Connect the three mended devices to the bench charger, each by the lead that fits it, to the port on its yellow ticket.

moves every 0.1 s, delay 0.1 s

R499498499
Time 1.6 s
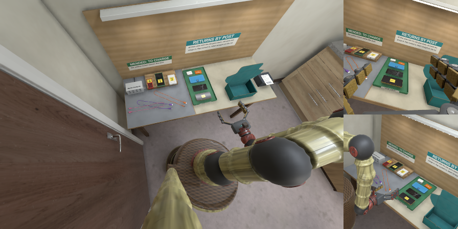C569 R596679336471511595590470531131e619568271

B503503500
B511510500
B521518500
R495500503 B529525500
B534530500
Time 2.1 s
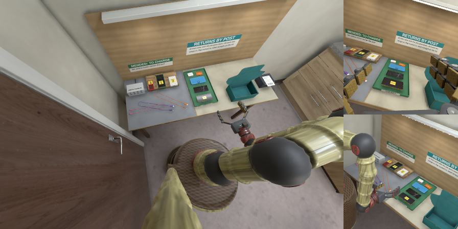C569 R595679337470510595590470531131e619568272

B534531500
B531528500
B525522500
B515513500
hold
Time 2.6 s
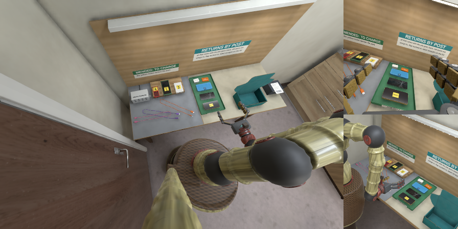C569 R597679334471511595590470531131e622568267

hold
hold
hold
hold
hold
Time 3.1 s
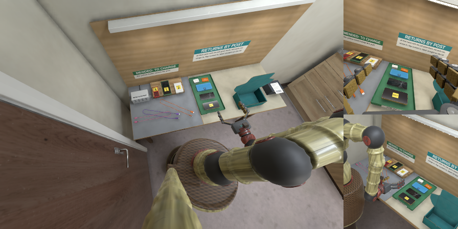C569 R596679336471511595590470531131e619568271

hold
hold
hold
hold
R496499502499499502460
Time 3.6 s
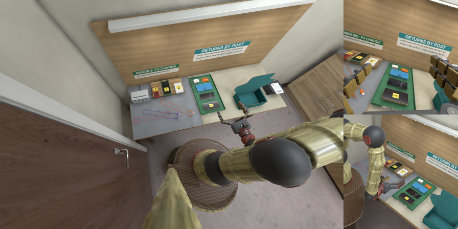C569 R596679336471511595590470531131e619568271

R491500506498497505460
R484501510496494509460
R477502514494492513500
R467506515490488516500
R458510514486485518460
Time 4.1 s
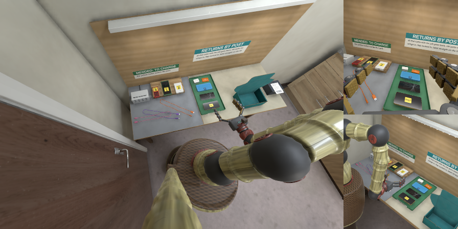C569 R588681341459512590590488542127e618568277

R453512510484483517460
R451515505482482515460
R451517499479481512460
R452520493478481509460
R454523487477481505460
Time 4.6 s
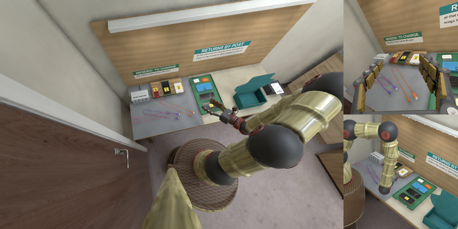C569 R561691344425525562567534566079e610569298

R457525482476481502460
R462527478476481498460
R467529475476481494465
R475532472477481490500
R482534471478481486500
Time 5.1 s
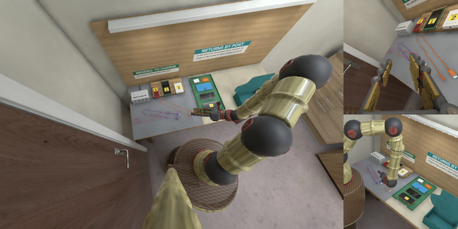C569 R543705334413545521547560565038e600570311

R491535472480481482500
R500535475483481478500
R509530482487482475500
R517522491492482472500
R523516505498483470500
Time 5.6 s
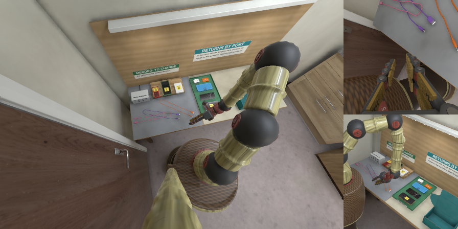C569 R544724322441577474551560561026e579568324

R525513518504483470500
R522515533510484473500
R516519544514485477500
R508522549516486481500
R501523550517487486500
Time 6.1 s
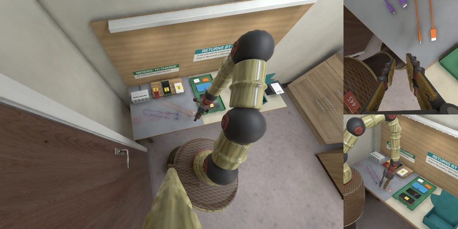C569 R553733337486596477553527581026e562564328

R494520544516490491500
R492516534513492495500
R494510522510494497500
R496506511506497499500
R499501504503499500500
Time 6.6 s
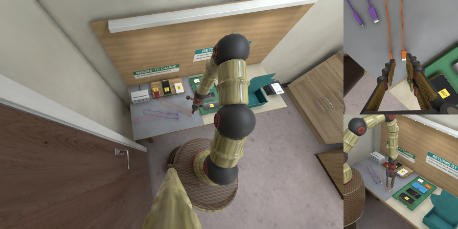C569 R550742356500600498541501591026e551571333

R501499501
hold
hold
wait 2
R501498498
R502497498
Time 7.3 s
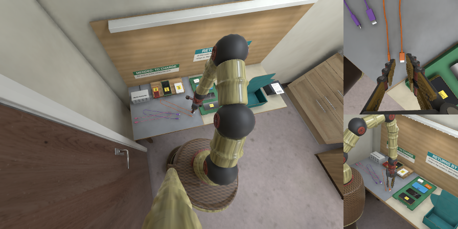C569 R550743357500600500541500591026e550572333

hold
hold
hold
R497502501500500500497
R494506504
R492512505500501500500
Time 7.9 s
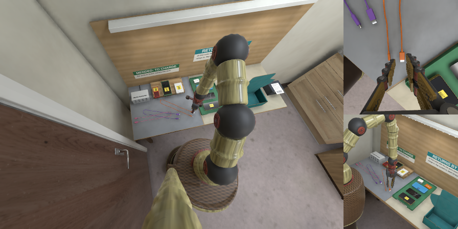C569 R549743358500600500541500591026e549573334

R493518505
R496520502
R499517500
R500511499
R501506499501500500476
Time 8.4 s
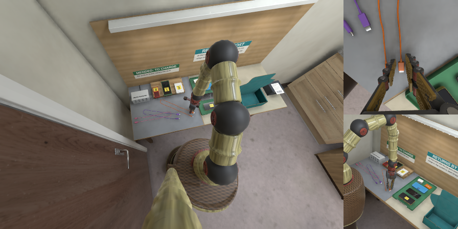C569 R546752359500600499542501591023e547581338

hold
R500500498
hold
hold
hold
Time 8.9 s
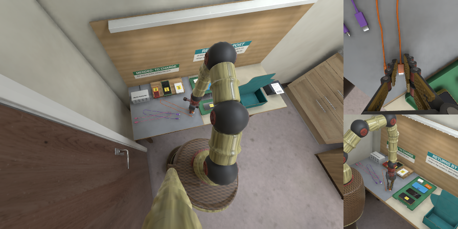C569 R546754360500600500542500591015e547582339

hold
hold
hold
hold
R499491499
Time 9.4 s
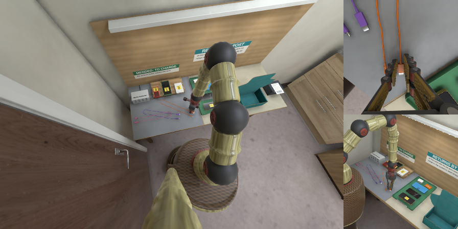C569 R546754360500600500542500591014e547582339

R496481499500499500500
R486469500500496500500
R474462500500492500500
R462464502500486500500
R455470502499481500500
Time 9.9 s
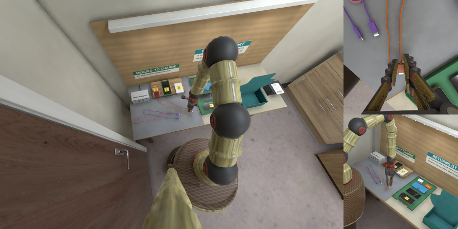C569 R540743360500600501536499593014e542572333

R451477503499478501500
R449482503500476501500
R448487503500475501500
R448490503500474501500
R448493503499473501500
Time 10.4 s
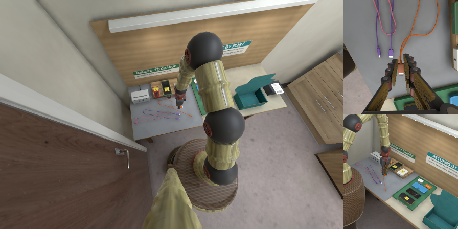C569 R514731362501600501496499600014e525564325

R448496503499472501500
R449498504500472501500
R450500504500471501500
R451503503500470501500
R452505504500469501500
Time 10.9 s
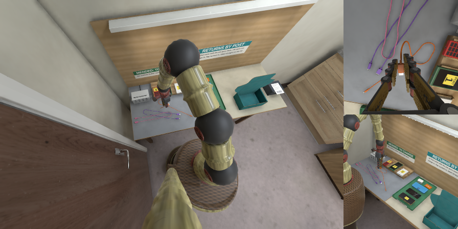C569 R486730364501600500447501585014e509568321

R455507504500468501500
R457509504500467501500
R460511504500467501500
R463513505500466501500
R467515506500465501500
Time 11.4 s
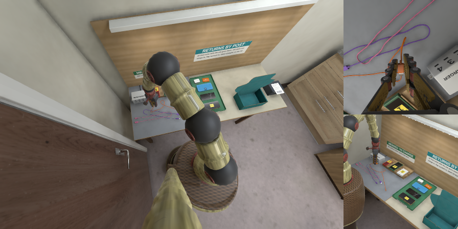C569 R461735366501600500408501540014e495577320

R471517506500466501500
R478517506500468501500
R484515506500473501500
R491511507500483501500
R496507507501493501500
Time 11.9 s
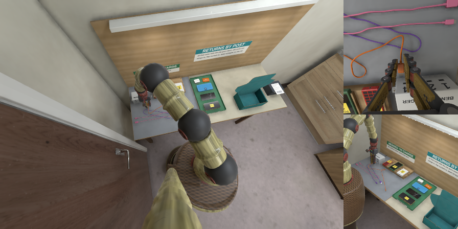C569 R447745370501600499402501478014e487592322

R499502504
R500499501
hold
hold
hold
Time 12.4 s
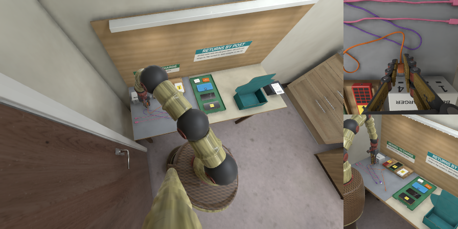C569 R445747372500600500403500475014e486594323

R501498501
R501497503
R501497504
R500498505
R500498505
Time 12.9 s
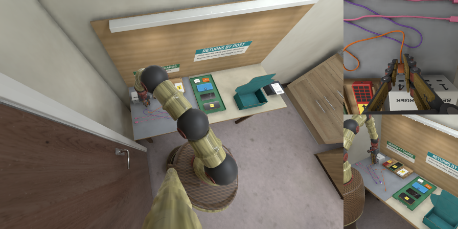C569 R446747374501600500403501475014e486594323

R499497505
R499497504
R499498504
R500499504
R500498504
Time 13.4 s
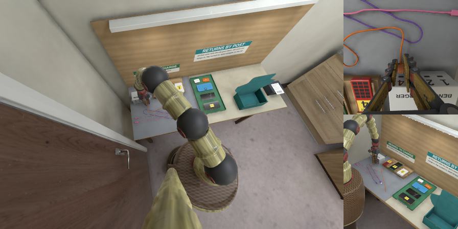C569 R445747377500600500403501475014e487596324

R500498504
R499497505
R498496508
R498496510503500501500
R497495512
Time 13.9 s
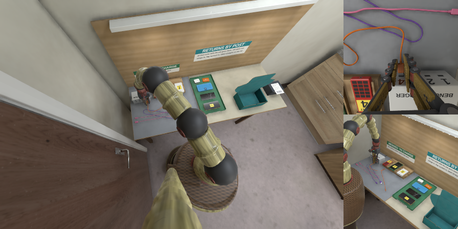C569 R445747379501600499403501475014e487598327

R496494514504500502500
R496493516505501502500
R495492518
R495491520506500502500
R495491520
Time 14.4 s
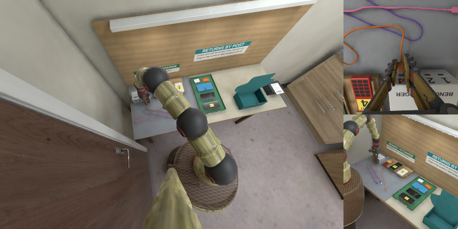C569 R444747381501600499403501476015e487598328

R495491520507500502500
R501499500500500500500
hold
hold
hold
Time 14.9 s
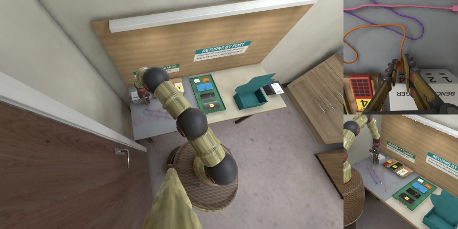C569 R445748379501600498403501475014e487598326

hold
hold
R500495499
R500496498
hold
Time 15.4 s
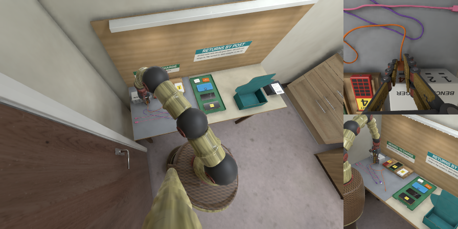C569 R445747379501600499403501475014e487598326

R501498498
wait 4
R501498498
hold
hold
hold
R500497498502500500500
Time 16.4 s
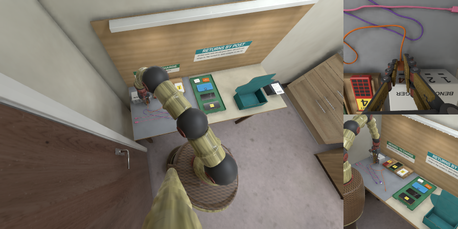C569 R445747378501600499403501475014e487597325

R500497497504500501500
R501497497505500501500
R501498497505500501500
R501497498504500501500
R501498499
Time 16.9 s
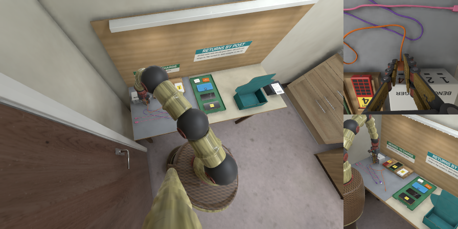C569 R444747378499600506403501475014e486594323

R501498501
R500499502
R500498503
R500498503
R500498505501500501500
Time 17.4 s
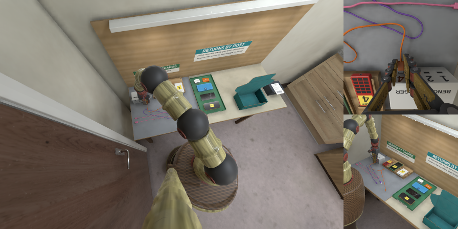C569 R444746379499600507403501475014e486594323

R499497506502500501500
R499496508
R498495509503500501500
R497494511
R497493512504500501500
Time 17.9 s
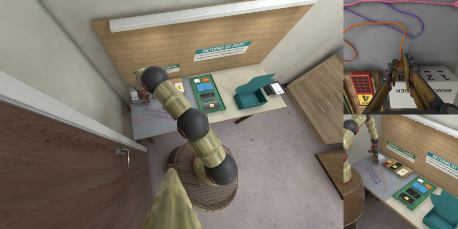C569 R444747381499600507403501475014e486595325

R496492514
R496491516505500502500
R495491517
R495490517506501502500
R501498499500500500500
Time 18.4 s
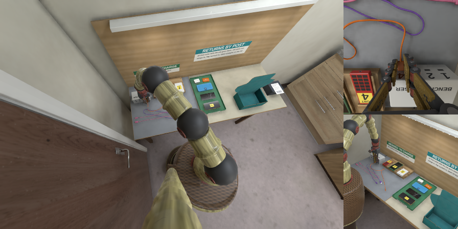C569 R444746382499600508403501475014e487596326

hold
hold
hold
hold
hold
R502498499501500500500
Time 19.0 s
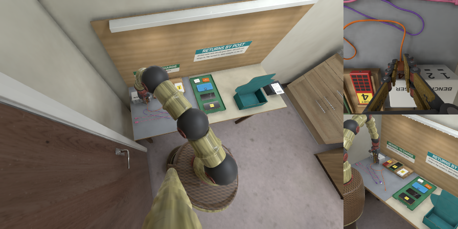C569 R444746381499600507403501475014e487596325

R502499498
R502499497
hold
hold
R502499497500500500510
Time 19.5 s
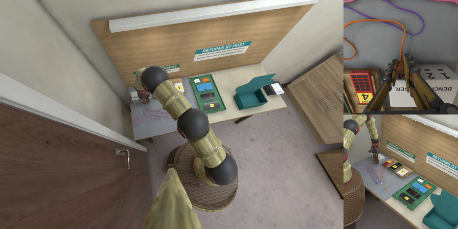C569 R444746381499600508403501475014e487595324

R502499497500500500508
hold
hold
hold
hold
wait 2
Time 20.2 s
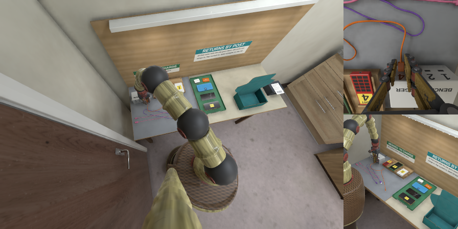C569 R444747380499600508403501475022e487595324

R503493498
R506487497499500501500
R514481494502504505500
R527480490508511511500
R528482490510512512500
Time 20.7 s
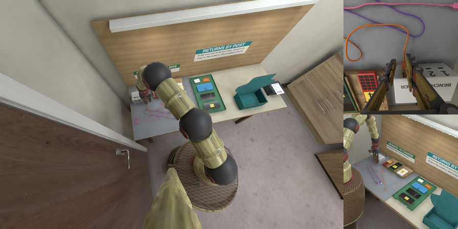C569 R449742378494599511402496479022e490589322

R516490494506507506500
R503497499
hold
hold
hold
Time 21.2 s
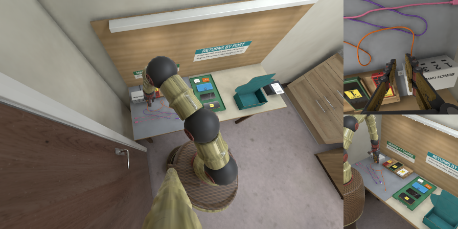C569 R453739377487597519401490488022e494581321

hold
R503496497500500501496
R508496497503501502500
R512496495505502505500
R515495493506502506500
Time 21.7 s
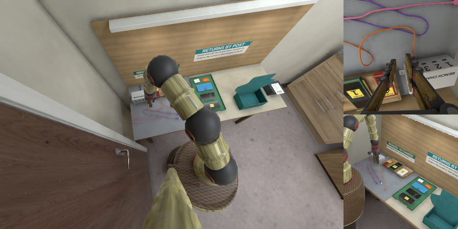C569 R456738376484596522402486488022e497579320

R519494495507502504500
R518494495508502504500
R518495494507502504500
R525494492508508508500
R538493488509518513500
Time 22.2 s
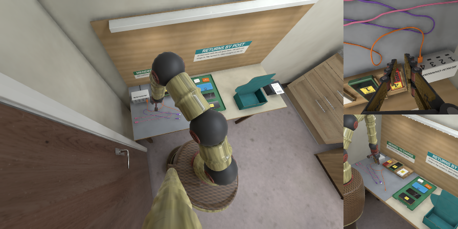C569 R464736374478591535403480490018e500576319

R547493485507525517500
R550493485505527518500
R549495485502528517500
R549497485500529517500
R549498485497530516500
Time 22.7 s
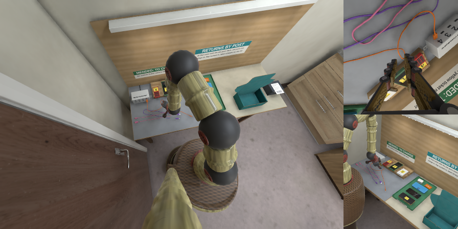C569 R491734367473579556422448535018e513576321

R549499484495530515500
R549500484493530514500
R548500484490530513500
R547501485488531511500
R545501486486531510500
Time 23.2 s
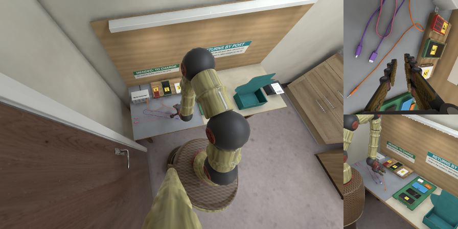C569 R516734359484582555468442575018e526574324

R543503486484531509500
R541503486483531508500
R539504486481531506500
R537504487478530505500
R533506488476525502500
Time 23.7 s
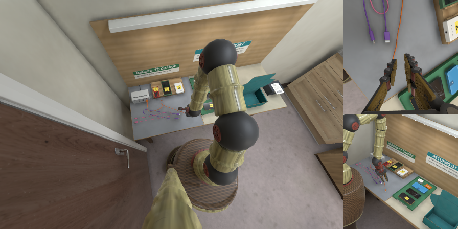C569 R536737352496594535519466592018e538569325

R530506489475517499500
R520506492479510499500
R510505495486505500500
R505503496492501500500
R503501496
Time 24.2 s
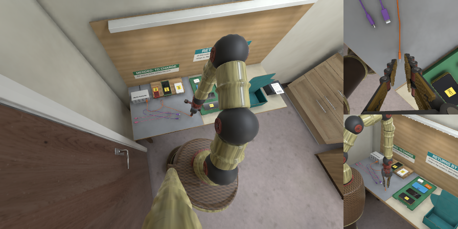C569 R546741348500600501541499591018e547568329

R502499498
hold
hold
hold
R497502502500501500497
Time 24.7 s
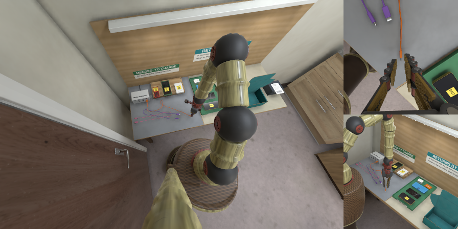C569 R547741348500600500541500591018e548569331

R492507503
R490515504500501499500
R490520504501502500500
R494521503501502500500
R498519500
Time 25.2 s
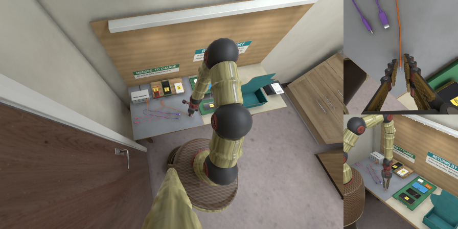C569 R543749350500600500543500590015e544575334

R500514499
R501508498501500500484
hold
hold
hold
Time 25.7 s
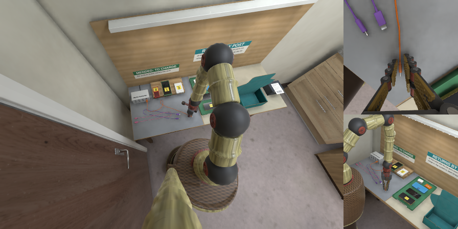C569 R542754350500600501544499590014e544581336

hold
hold
hold
hold
hold
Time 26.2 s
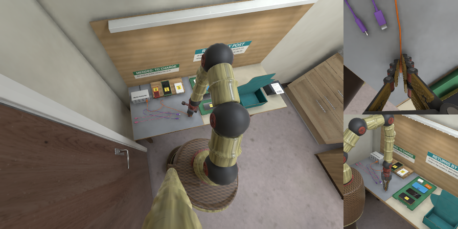C569 R542754350500600500544500590006e544582336

hold
hold
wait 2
R500499499
R500499500
hold
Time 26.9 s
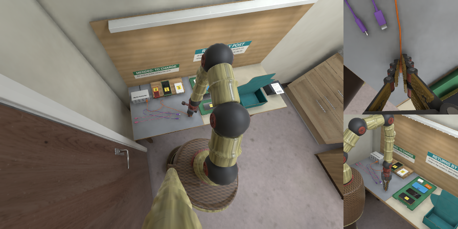C569 R542754350500600500544500590005e543582336

hold
hold
R500492500
R497482501
R487471505500495500500
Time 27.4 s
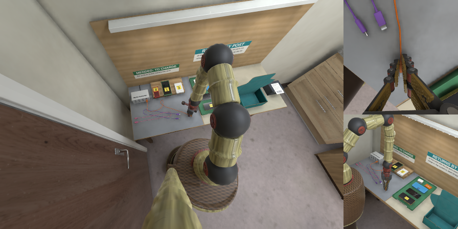C569 R542753351500600500544499590005e543581335

R476464507500489500500
R466466511500481500500
R460473513499475500500
R458480514499472500500
R457484515500471501500
